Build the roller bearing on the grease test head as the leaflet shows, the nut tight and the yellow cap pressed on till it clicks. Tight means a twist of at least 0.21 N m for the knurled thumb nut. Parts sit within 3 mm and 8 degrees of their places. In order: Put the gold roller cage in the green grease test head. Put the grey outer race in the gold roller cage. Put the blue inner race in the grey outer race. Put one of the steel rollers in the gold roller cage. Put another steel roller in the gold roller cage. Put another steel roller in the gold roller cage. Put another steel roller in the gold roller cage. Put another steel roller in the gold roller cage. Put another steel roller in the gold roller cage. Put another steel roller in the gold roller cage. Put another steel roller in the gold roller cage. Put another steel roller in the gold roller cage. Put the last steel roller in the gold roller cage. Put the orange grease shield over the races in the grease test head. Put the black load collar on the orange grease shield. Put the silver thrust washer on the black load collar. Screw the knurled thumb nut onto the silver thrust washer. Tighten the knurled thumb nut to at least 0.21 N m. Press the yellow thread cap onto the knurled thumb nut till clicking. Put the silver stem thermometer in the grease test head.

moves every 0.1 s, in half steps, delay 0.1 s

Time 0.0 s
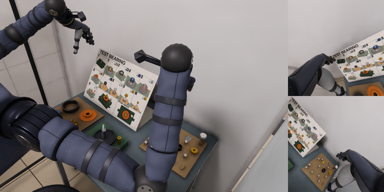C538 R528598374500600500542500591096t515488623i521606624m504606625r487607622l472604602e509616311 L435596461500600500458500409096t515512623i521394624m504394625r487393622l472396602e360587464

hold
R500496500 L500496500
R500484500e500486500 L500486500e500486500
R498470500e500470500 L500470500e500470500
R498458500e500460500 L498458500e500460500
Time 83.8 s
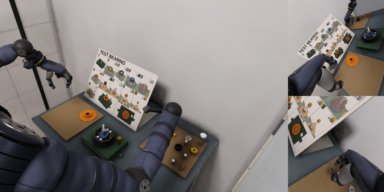C538 R534671412500600500514500599013t515527624i515567625m506544574r490540566l479539559e499630317 L406638440500600500406500466047t515484625i524422626m507422625r490460566l479461559e310615415

R500526500
R500522500
R500514500
hold
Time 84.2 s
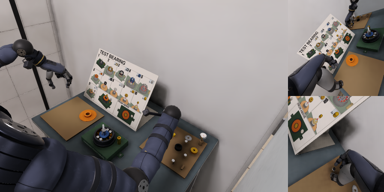C538 R534676412500600500514500599013t515527624i515567625m506544574r490540566l479539559e498631317 L406638440500600500406500466047t515484625i524422626m507422625r490460566l479461559e310615415

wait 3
Rt500504500i500496500
hold
Ri500496500
Rt500503500i500495500
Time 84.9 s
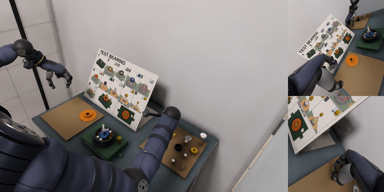C538 R534677413500600500514500599009t515529624i515564625m506544574r490540566l479539559e498631317 L406638440500600500406500466047t515484625i524422626m507422625r490460566l479461559e310615415

Rt500503500
Rt500503500i501495500
Rt500503500i501495500
Rt500504500i500499500
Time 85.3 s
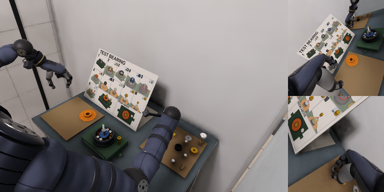C538 R534677413500600500514500599004t515533624i516560626m506544574r490540566l479539559e498631317 L406638440500600500406500466047t515484625i524422626m507422625r490460566l479461559e310615415

Rt500503499i500496498m500500499
R500498500m500500497r500501498l500500498
R498486500t500504499i501493498r500500497
R498468500i501495499m500500497l500500497
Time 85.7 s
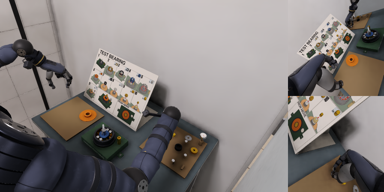C538 R534676412500600500514500599003t515533624i516559625m506544574r490540566l479539559e498631317 L406638440500600500406500466047t515484625i524422626m507422625r490460566l479461559e310615415

R479454492t501506499m500500497r500500497
R445448481500498500500t501505499m500500497l500501498
R412456471
R391470465498496500500
